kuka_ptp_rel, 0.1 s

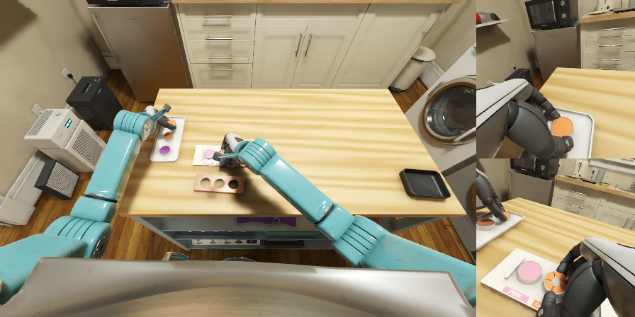R joints 28 5 -49 90 5 -58 63, 478 70 4, 0 49 -87, 100 -1 0, 19, tips 17 22 106, 17 69 107, 6 43 71. L joints 24 16 -11 86 3 -57 66, 604 269 21, 36 -38 -85, -73 -68 0, 19, tips 15 -23 124, 15 -70 125, 6 -44 72. Torso joints 354. Camera 121 2 556, 53 2 -85, 3 -100 0

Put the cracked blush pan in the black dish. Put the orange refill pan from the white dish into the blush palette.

R: PTP_REL {A1 0.10, A2 0.07, A3 0.11, A4 0.81, A5 0.14, A6 -0.81, A7 -0.04}
R: GRIP(4.0)
L: PTP_REL {A1 0.13, A2 0.30, A3 -0.17, A4 0.76, A5 0.20, A6 -0.79, A7 0.20}
L: GRIP(3.9)
L: SET_middle({middle_x 0.0, middle_y 0.0, middle_z -1.0})
